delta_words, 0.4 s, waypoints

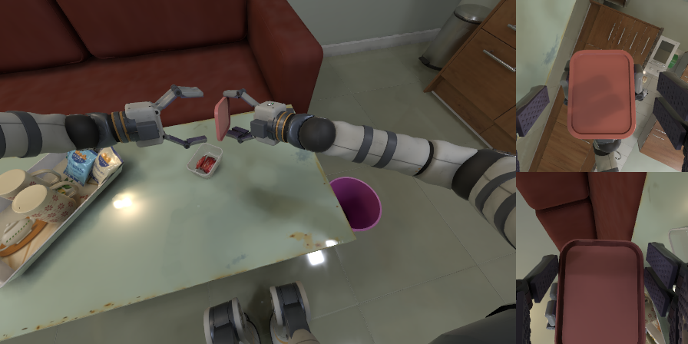R -67 363 378, -79 29 54, 4 91 -42, 86. L -139 347 350, 87 24 42, 4 -91 42, 103. Camera 561, 0 87 49, 100 0 0

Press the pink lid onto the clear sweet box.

R left 1 away 1 tipleft 1 close 8 L right 1 tipaway 0
